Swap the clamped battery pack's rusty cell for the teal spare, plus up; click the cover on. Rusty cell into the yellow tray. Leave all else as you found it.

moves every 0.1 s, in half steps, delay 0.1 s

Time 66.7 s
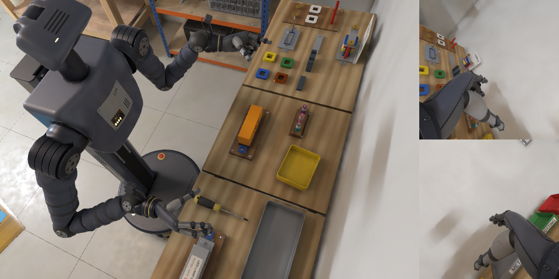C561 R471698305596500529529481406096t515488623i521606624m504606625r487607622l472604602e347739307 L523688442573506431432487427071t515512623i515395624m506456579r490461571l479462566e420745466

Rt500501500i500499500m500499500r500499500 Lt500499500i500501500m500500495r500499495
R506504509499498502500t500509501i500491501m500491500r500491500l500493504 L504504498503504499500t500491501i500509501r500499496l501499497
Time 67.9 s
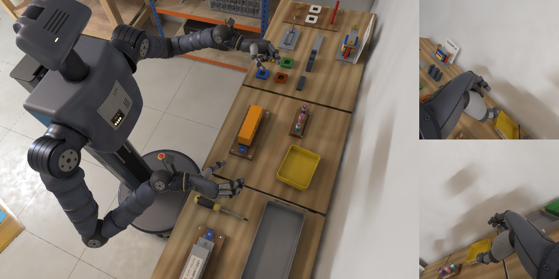C561 R494715340578531554561481423079t515500625i521594626m504595625r488596622l472597606e375739298 L534703436534530411406502465027t515483624i516425625m506456574r490460566l479461559e426726496

R540524592489478522500e585492510 L520532505519532500500
R533522595489478522500e587488515 L518534509521532501500i499494501m501500501
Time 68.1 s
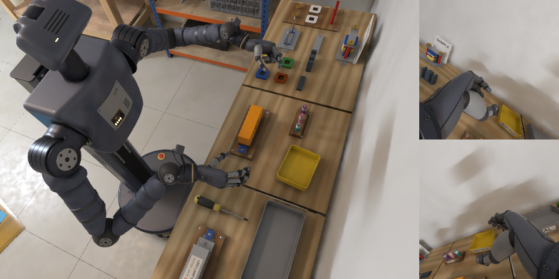C561 R498718350570540559569483430081t515499624i521595625m504595625r488596622l472597606e384739299 L536706436523536410403504477022t515479624i516428625m506457574r490460566l479461559e430719503

R530520598489476522500e585486521 L516534512521534501500
R526518600489476522500e585484530 L513534517519534500500t500501500
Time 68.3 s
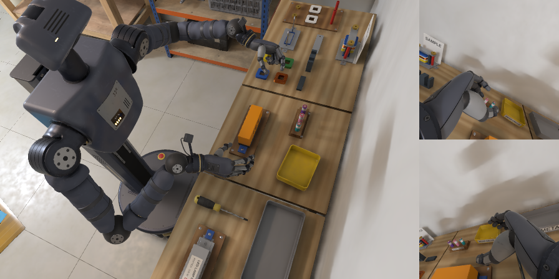C561 R501721361561548563576486436081t515499624i521595625m504595625r488596622l472597606e393738300 L537711437511543411401505490026t515482624i515424625m506457574r490460566l479461560e434713506

R523514601489476522500e582482538 L510532522519532500500
R521512600490476520500e581478544 L509534524519532500500
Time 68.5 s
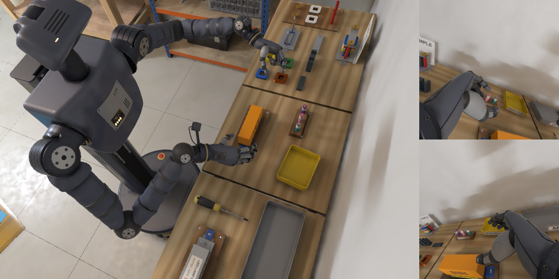C561 R504724372551555566582490444081t515499624i521595625m504595625r488596622l472597606e403736304 L538715439500549413400505503027t515482624i515424625m507457574r490460566l479461560e438711506

R520512599490478520500e577474547 L508536526521534501500
R517512583490482517500 L508534526521534501500
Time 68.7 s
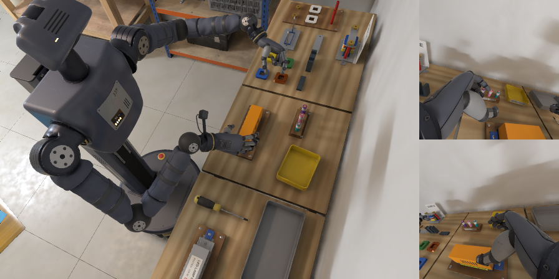C561 R506725384541561568588495452081t515499624i521595625m504595625r488596622l472597606e412734309 L539719442489555417401505516027t515482624i515424625m507457574r490460566l479461560e443710505

R511508558493488512500 L508532526519532500500
R506504532498492508500 L504528521516526500500
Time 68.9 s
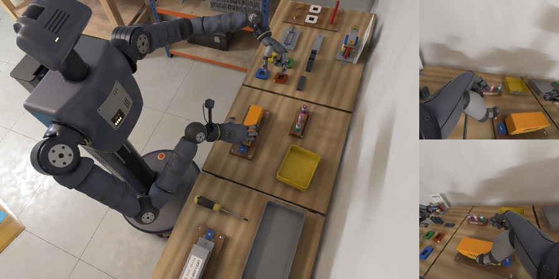C561 R507727392533566568591498458081t515499624i521595625m504595625r488596622l472597606e419731314 L539723446479561424404503529027t515482624i515424625m507457574r490460566l479461560e448708503

R501500510 L501520514512518500500
L500512507507510500500
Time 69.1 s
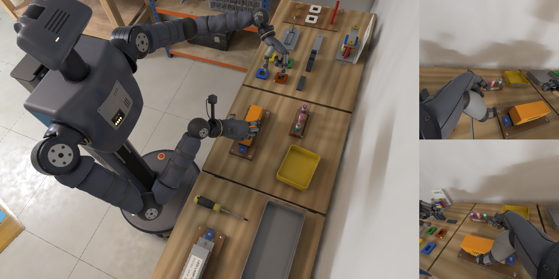C561 R508727395529567568592500460081t515499624i521595625m504595625r488596622l472597606e422730317 L540726448472565429407501537027t515482624i515424625m507457574r490460566l479461560e452707502

R498498499
hold
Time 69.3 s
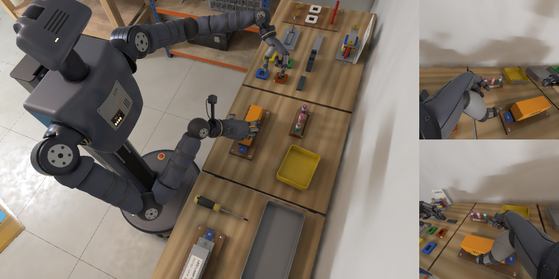C561 R508727395529567568592501460081t515499624i521595625m504595625r488596622l472597606e422730317 L540727449470567432408500540027t515482624i515424625m507457574r490460566l479461560e454707501

L500500500
Rt500502500i500499500m500499500l500502499
R502510504t500506500i500495500m500495500r500495500l500499501
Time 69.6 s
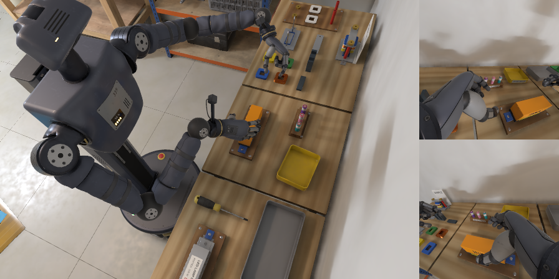C561 R508727395529567568592500460081t515499624i521595625m504595625r488596622l472597606e422730317 L540727449470567432408500540027t515482624i515424625m507457574r490460566l479461560e454707501

R507526511l500499500
R514548520t500506500i500495500m500495500r500495500l501498501
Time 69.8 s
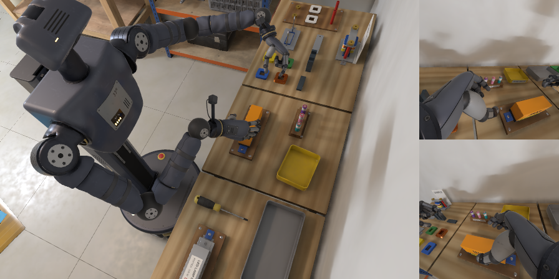C561 R508729396529567568592500460075t515502624i521592625m504592625r488593622l472597606e422730317 L540727449470567432408500540027t515482624i515424625m507457574r490460566l479461560e454707501

R520570529499502497500t500505500i500495500m500495500r500495500l500495502e492512525
R519576530t500505500i500495500m500495500r500495500l500495502
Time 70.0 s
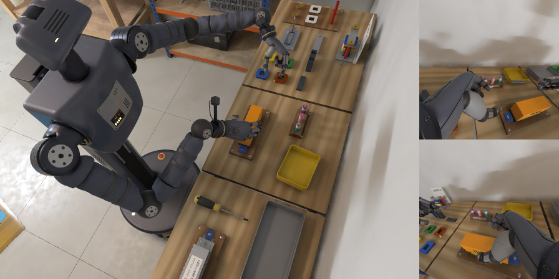C561 R510735398530567568592500460069t515506624i521589625m504589625r488590622l473594607e421731319 L540727449470567432408500540027t515482624i515424625m507457574r490460566l479461560e454707501

R513566524t500505500i500495500m500495500r500495500
R510550515t500505500i500495500m500495500r500495500l500495501
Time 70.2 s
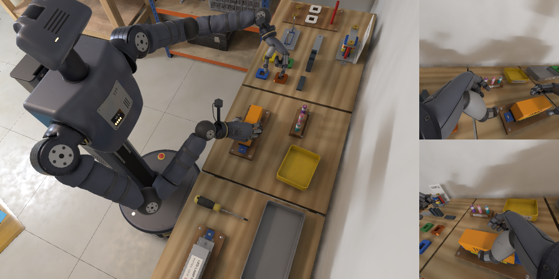C561 R512743402530567568591500460062t515509624i521585625m504586625r488587622l472590609e420732322 L540727449470567432408500540027t515482624i515424625m507457574r490460566l479461560e454707501

R505538510t500505500i500495500m500495500r500495500
R502528508t500504500i500495500m500495500r500495500l500502500
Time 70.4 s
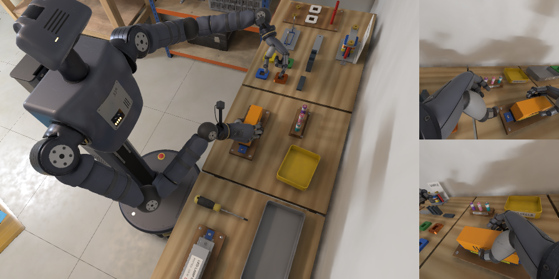C561 R513749403531567568591499460054t515512624i521581625m504582625r488583622l473587609e419734325 L540727449470567432408500540027t515482624i515424625m507457574r490460566l479461560e454707501

Rt500504500i500495500m500495500r500495500
R497502505t500499500i500495500m500495500r500495500
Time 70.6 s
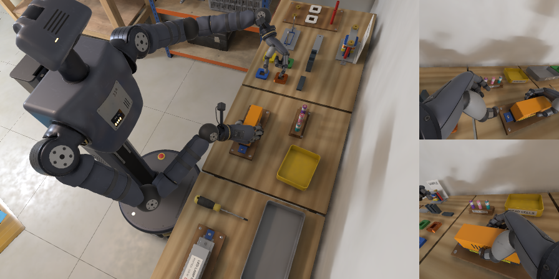C561 R514750403531567568591499460051t515513624i521579625m504580625r488580622l473589609e419734326 L540727449470567432408500540027t515482624i515424625m507457574r490460566l479461560e454707501

Ri500495500m500495500r500495500
Ri500495500m500495500r500495500
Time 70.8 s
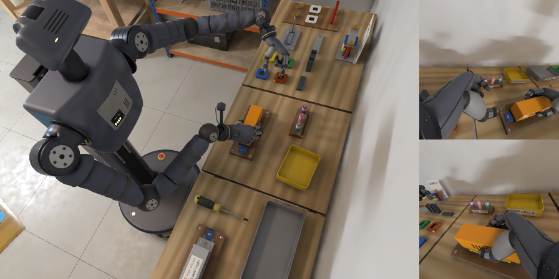C561 R514750403531567568591499460048t515513624i521576625m504576625r488577622l473591608e419734326 L540727449470567432408500540027t515482624i515424625m507457574r490460566l479461560e454707501

Ri500495500m500495500r500495500
Ri500499500m500495500r500495500
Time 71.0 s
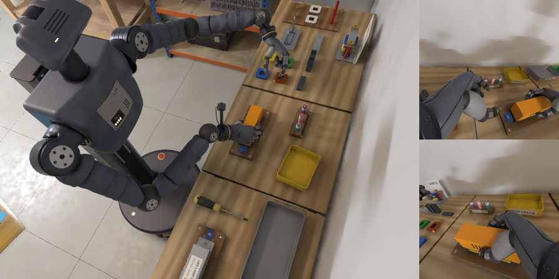C561 R514750403531567568591499460047t515512624i521574626m504574626r488574622l473591608e419734326 L540727449470567432408500540027t515482624i515424625m507457574r490460566l479461560e454707501

Rt501512499i500494499m500497499r500495500l500497501
Rt502532493i500484496m500493497r500496499l500496501
Rt504547484i499476492m500488495r500493498l500496501
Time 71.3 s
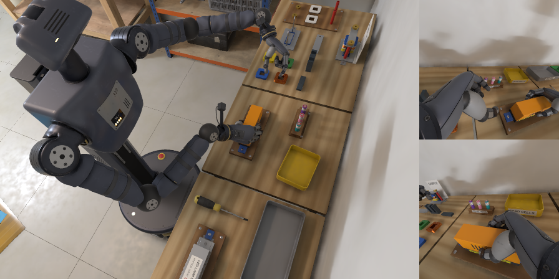C561 R514750403531567568591499459044t515514624i521572625m504573626r488572622l473590609e419734326 L540727449470567432408500540027t515482624i515424625m507457574r490460566l479461560e454707501

Rt505548482i499474491m500486495r500491498l500497501
Rt505549481i499472491m500484495r501492498
hold
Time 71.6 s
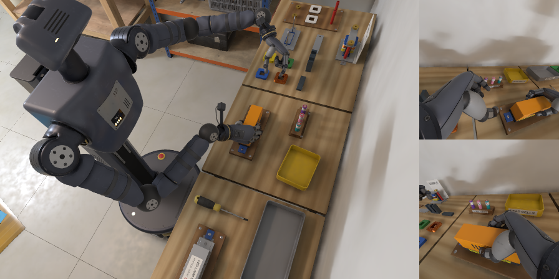C561 R514750403530567568592499460041t515516624i521572625m504572625r487572622l472588609e419734326 L540727449470567432408500540027t515482624i515424625m507457574r490460566l479461560e454707501

Rt505549480m501484495r501492498
Ri499472490l501500500
hold
L498500503
hold
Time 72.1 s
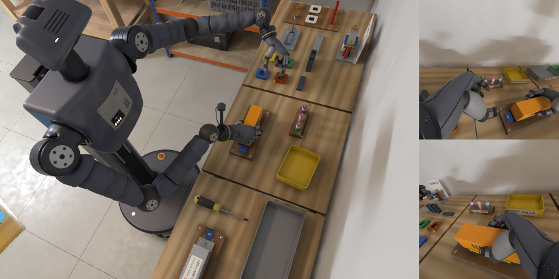C561 R514750403530567568592499460041t515516624i520572625m504572625r488572622l473588609e419734325 L540727449470567432408500540027t515482624i515424625m507457574r490460566l479461560e454707501

L499498502
hold
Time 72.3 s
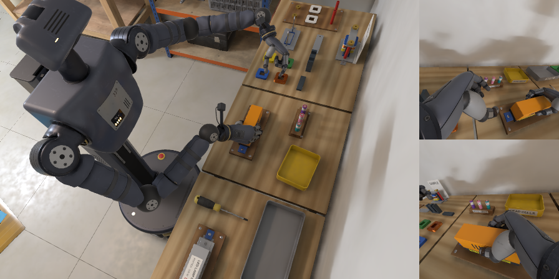C561 R514750403530567568592499460041t515516624i520572625m504572625r488572622l473588609e419734325 L540727449470567432408500540027t515482624i515424625m507457574r490460566l479461560e454707501

Lt500499500
R497494505 Lt501488498i502512498m500500498r500500498l500500499
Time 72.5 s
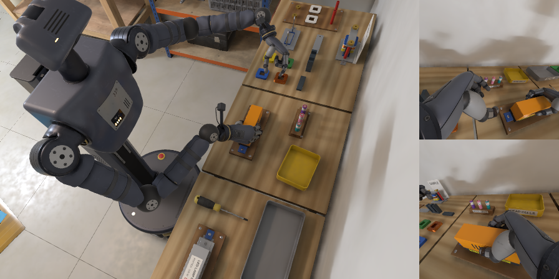C561 R514750403530567568592499460041t515516624i520572625m504572625r488572622l473588609e419734325 L540727449470567432408500540027t515482624i515424625m507457574r490460566l479461560e454706501

R497488505 Lt500497500i500503500m499500500r500500499l499500500
R497480505 Lt501485497i502514497m500500499r500500499l500500499
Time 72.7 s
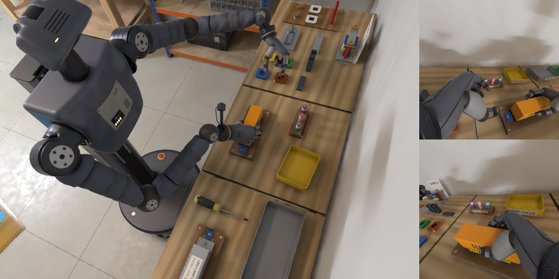C561 R514750403530567568592499460041t515516624i520572625m504572625r488572622l473588609e419734325 L540727449470567432408500540022t515479624i515427625m507457574r490460566l479461559e454706501

R495470504 Lt499504501i499496501m500500501r500500501l500500501
R496450502e516488496
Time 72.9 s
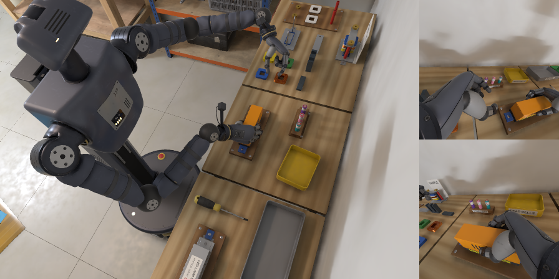C561 R514749403530567568592499460041t515516624i520572625m504572625r488572622l473588609e419734326 L540727449470567432408500540015t516474623i516432624m506457574r490460565l478461559e454707501

R498436499e533472480
R497418489t502545484i500474492m501486496l499501500e540462468
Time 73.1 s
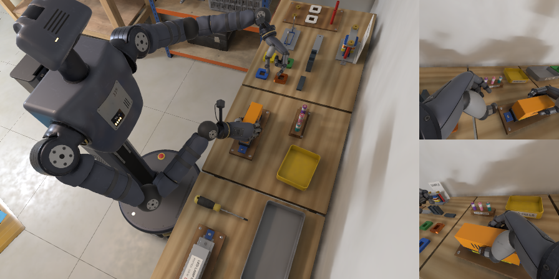C561 R513744404530567568592499460041t517516624i520572625m504571625r488571622l473587610e420733325 L539727449470567432408500540018t515476624i515429625m506457574r490460566l478461560e454706501

R492416471t502549480i500472490m501485495e529468464 L499502495502502501500
R477442442e500486446 L490506482503504499500
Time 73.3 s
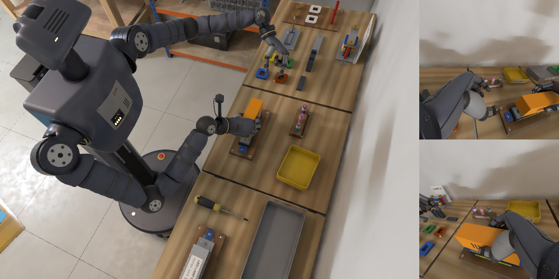C561 R513736403531567568591499459041t517516624i520572625m504571625r488571622l473588610e425729322 L540727449470567432408500540022t515479624i515427625m506457574r490460566l478461560e454706501

R468474415e470498426 L480508464502508497500
R464494401l501501500e455502416 L466514440504514498500
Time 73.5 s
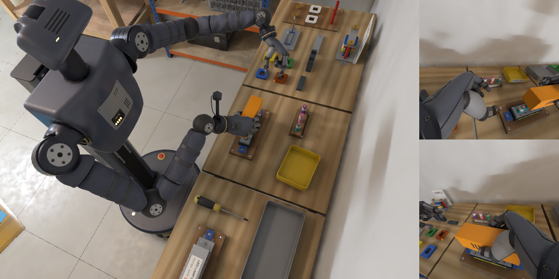C561 R511729397531567568591499459041t517516624i520572625m504571625r488571622l472589609e425727316 L539728448469567433409500541022t515479624i515427626m506457574r490460566l478461560e454707501

R465500399e444506424 L458520423504518498500
R465504399e439504428 L455524416505520496500
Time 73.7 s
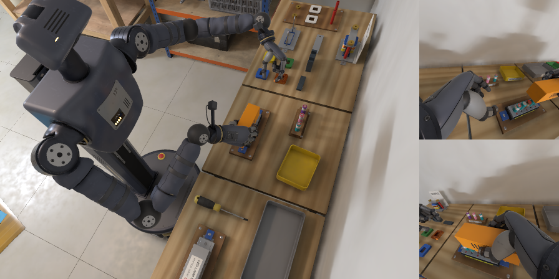C561 R507728387531567568591499459041t517516624i520572625m504571625r488571622l472589609e420727307 L535729442467568435411500546022t515479624i515427626m506457574r490460566l478461560e453708500

R466502402t501549480 L453524415505520496500
R463502403 L451524414504520498500
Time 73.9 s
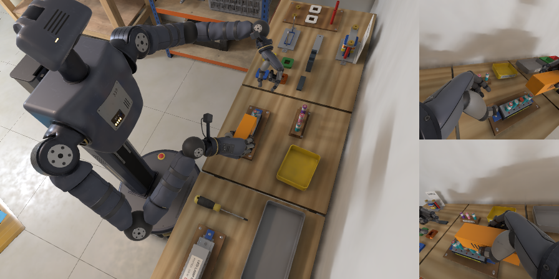C561 R503728375531567568591499459041t517516624i520572625m504571625r488571622l473588609e413728299 L530732433463570439415500552022t515479624i515427626m506457574r490460566l478461560e453711499

R464502401 L451522414504520498500
R465502404 L452522417505520496500
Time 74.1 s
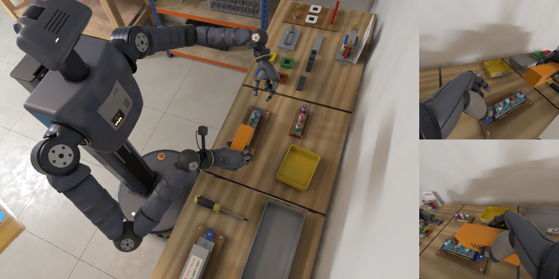C561 R499729365531567568591499459041t517516624i520572625m504571625r488571622l473588609e406726290 L525735423459571443419500559022t515479624i515427626m506457574r490460566l478461560e453713496

R470500411e438462432 L457520425505518496500
R477502434 L469516444504514498500
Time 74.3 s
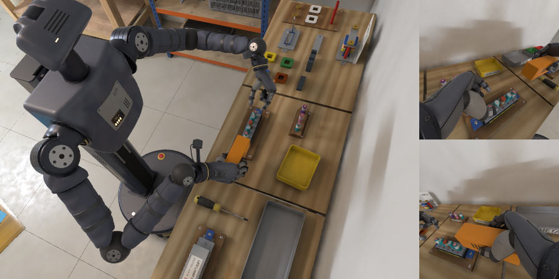C561 R495729354531567568591499459041t517516624i520572625m504571625r488571622l473588609e398724283 L519737414456573448424500565022t515479624i515427626m506457574r490460566l478461560e454716493

R485500456 L480510464501510498500
R494500480t500549480 L492506483
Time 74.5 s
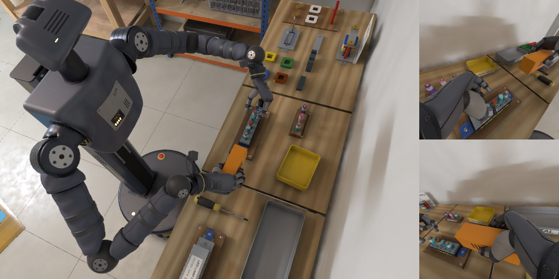C561 R493729346531567568591499459041t517516624i520572625m504571625r488571622l473588609e393720277 L515739407454574452428500569022t515479624i515427626m506457574r490460566l478461560e455717491

L498502496
hold
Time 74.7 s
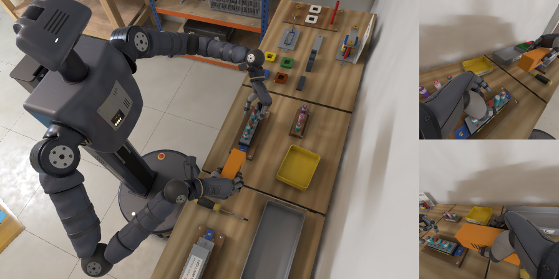C561 R492729343531567568591499459041t516516624i520572625m504571625r488571622l473588609e391718275 L514740405453575453429500571022t515479624i515427626m506457574r490460566l478461560e456718490

hold
L497510501t501494500i500505500
